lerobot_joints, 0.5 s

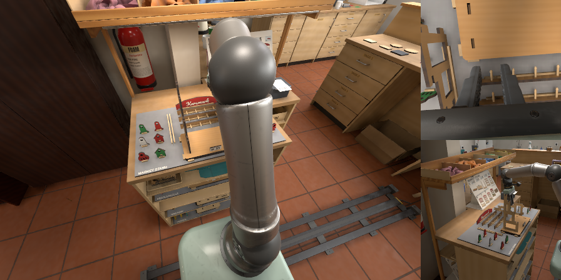R joints -14 22 -29 87 7 86 -16, 505 -69 151, -23 0 -97, -1 100 1, 24. Torso joints 393. Base. Camera 7 129 550, 62 -18 -76, -28 -96 0
{"j1.pos": -13.6, "j2.pos": 21.9, "j3.pos": -28.5, "j4.pos": 87.1, "j5.pos": 7.3, "j6.pos": 86.5, "j7.pos": -16.0, "grip.pos": 21, "t1.pos": 393.0, "forward.pos": 0.0, "left.pos": 0.0, "turn_left.pos": 0.0}

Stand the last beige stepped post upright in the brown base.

{"j1.pos": -0.1, "j2.pos": 42.0, "j3.pos": -28.0, "j4.pos": 60.6, "j5.pos": 8.3, "j6.pos": 103.6, "j7.pos": -25.1, "grip.pos": 21, "t1.pos": 393.0, "forward.pos": 0.0, "left.pos": 0.1, "turn_left.pos": 0.0}
